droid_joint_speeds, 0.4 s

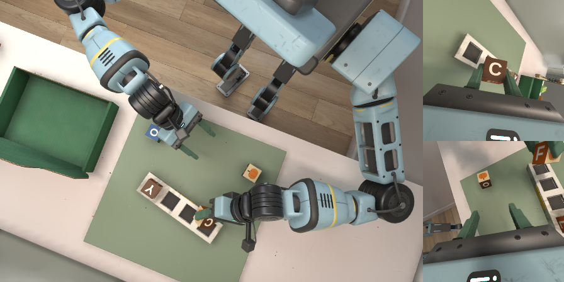R joints 114 25 -84 107 -82 51 -16, 447 78 960, -5 71 -71, 100 7 0, 66. L joints 92 56 -58 115 -119 64 87, 588 215 952, 61 -35 -71, 30 -73 61, 41. Torso joints 379. Base. Camera 496 155 1839, -8 -7 -99, -65 76 0

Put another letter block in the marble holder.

[0.00, -0.08, 0.00, 0.07, 0.01, 0.01, 0.00, 0.40, 0.38, -0.24, -0.50, -0.03, -0.72, 0.60, -0.66, 0.72, -0.002, 0.000, 0.000, 0.000]
